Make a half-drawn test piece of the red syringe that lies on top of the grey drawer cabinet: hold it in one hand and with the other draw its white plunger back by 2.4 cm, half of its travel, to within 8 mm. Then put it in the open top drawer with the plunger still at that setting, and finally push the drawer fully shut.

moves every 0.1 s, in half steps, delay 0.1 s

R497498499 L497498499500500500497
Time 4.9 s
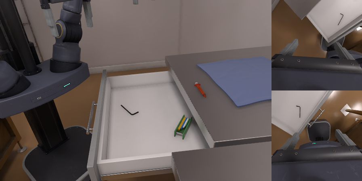C531 R450537396500600500435500424110e371482402 L507529468500600500435500424110e440482508

L500502494499502498500
L505508485497504497489
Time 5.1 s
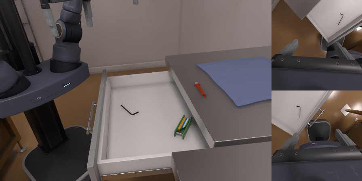C531 R450537396500600500435500424110e371482402 L507529468500600500435500424110e440482508

R496500501 L516518469492510496500
L529528451488516496479
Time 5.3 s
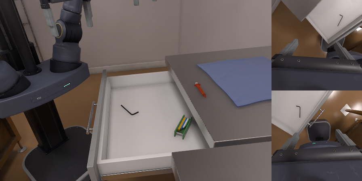C531 R450537396499600500435500424110e372482402 L508531466501600498433500426104e440482507

L538540435485520493500
L545546424483524489489
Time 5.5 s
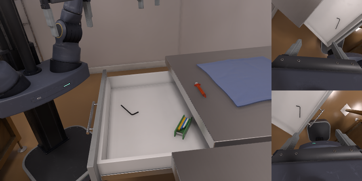C531 R450537396499600500435500424110e371482402 L512534460502600493428497431089e443483505

L549550418481526488500
L548550416479526490490
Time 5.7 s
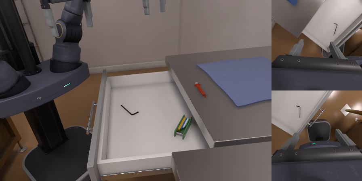C531 R450537396499600500435500424110e371482402 L517540451505599487422496438078e447485502

L550550416479526489500
L550550416479526489489
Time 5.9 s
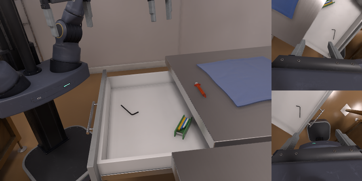C531 R450537396499600500435500424110e371482402 L523546442506597479416494447068e452487499

L548548416481526488500
L550550414481526488490
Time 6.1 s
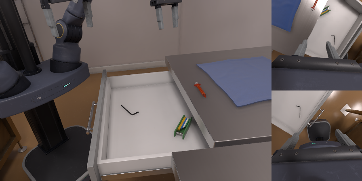C531 R450537396499600500435500424110e371482402 L528551433508595471411493455056e457491496

L548548416479526489500
L547548419479526489490
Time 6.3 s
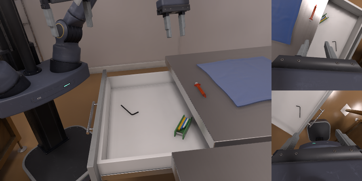C531 R450537396499600500435500424110e371482402 L534557424508593464407494465046e463496491

L547548419479526489500
L546548417479526490494
